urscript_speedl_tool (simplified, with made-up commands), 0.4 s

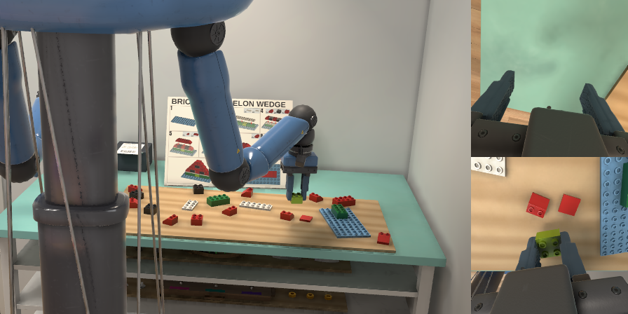R 197 670 1725, -1 100 0, 99 1 11, 30. L -498 654 1797, 0 100 0, 100 0 4, 94. Base. Camera 767, 1 31 95, 100 -4 0

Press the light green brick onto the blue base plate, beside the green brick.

right: speedl(in_tool([-0.007, 0.250, 0.038, 0.00, 0.01, -0.05]), a=5)
right: rq_move(255)
left: speedl(in_tool([0.000, 0.000, 0.000, 0.00, 0.00, 0.00]), a=5)
left: rq_move(0)
set_base([0.000, 0.000, 0.000])
